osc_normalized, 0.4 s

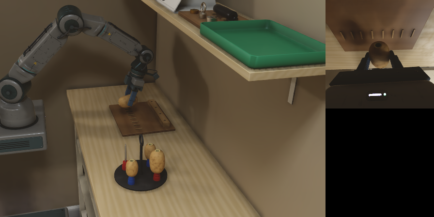R 539 -35 100, -31 -2 -95, 8 -100 -1, 52. Camera 181 -1719 875, 27 86 -43, 96 -28 4

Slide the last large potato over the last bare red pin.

[-0.188, -0.472, 0.210, 0.050, -0.386, 0.093, 0.16]
